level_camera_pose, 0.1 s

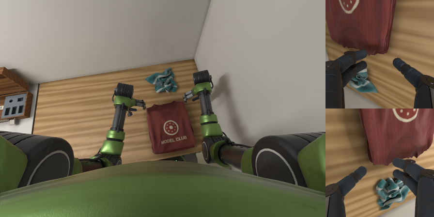R 174 856 408, -37 93 -7, -91 -37 -17, 46, tips 0 -32 145, 12 31 147, -12 31 146. L -148 857 349, 43 90 8, -88 44 -16, 46, tips 0 33 145, 12 -30 146, -12 -31 146. Base. Head 0 68. Camera 1026, 0 93 37, 100 0 0
R544714352463593493409463483046t500500500i500500500m500500500 L463714337543590508412544484046t500500500i500500500m500500500 B500500500 E500500

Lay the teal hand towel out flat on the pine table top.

R543714353463593494409463483043t500504499i500497500m500498499 L463714338542590510412544479043t500496499i500502499m500502499 E499500
